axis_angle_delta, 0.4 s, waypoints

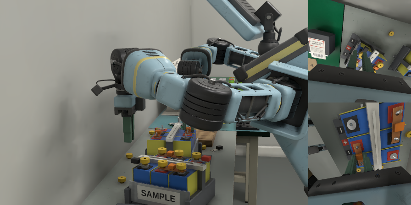R 419 -28 132, 1 0 -100, 98 18 1, 20. L 456 404 203, 0 0 -100, 18 -98 0, 16. Base. Camera -34 1432 511, 37 -91 -18, -93 -37 -2

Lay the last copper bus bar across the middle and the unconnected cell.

right position: 0.0 0.0 -0.1; gripper: 3.5
left position: 0.0 0.0 0.0
base: 0.0 0.0 0.0
